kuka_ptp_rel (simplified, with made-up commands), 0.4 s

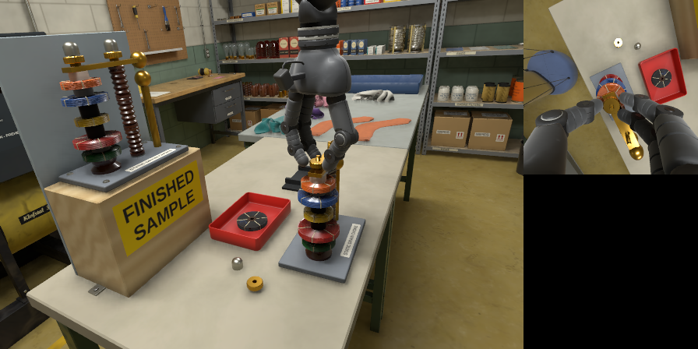R joints -10 133 1 131 -52 23 -168, 520 -492 1099, 0 -1 -100, 65 -76 1, 25, tips 0 -24 176, 15 23 178, -15 23 178. Torso joints 703. Base. Camera 560 31 1306, 11 -91 -41, -99 -8 -8

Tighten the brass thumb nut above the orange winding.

PTP_REL {A1 -0.13, A2 -0.38, A3 0.44, A4 -0.01, A5 -0.50, A6 0.07, A7 7.54}
GRIP(21.4)
SET_thumb({thumb_x 0.0, thumb_y -3.9, thumb_z 0.2})
SET_index({index_x 0.0, index_y -4.4, index_z 0.0})
SET_middle({middle_x 0.0, middle_y -3.4, middle_z 0.0})
